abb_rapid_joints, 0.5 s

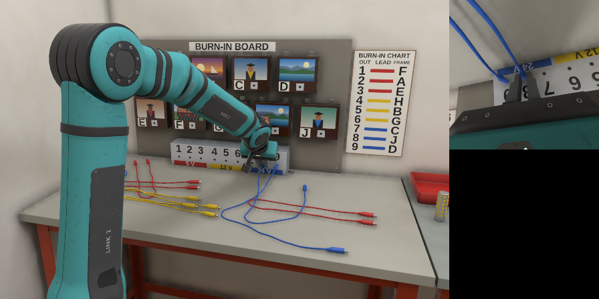R joints 8 5 114 34 21 -44, 809 -67 845, 70 10 -71, -13 99 0, 12. Camera -326 -465 1277, 86 41 -30, 43 -90 -1
MoveAbsJ [8.5,4.5,114.1,34.0,20.7,-43.9], vmax, fine, tool0;
g_MoveTo 11.9;

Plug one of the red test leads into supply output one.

MoveAbsJ [8.5,3.5,114.2,32.8,21.5,-42.6], vmax, fine, tool0;
g_MoveTo 24.1;
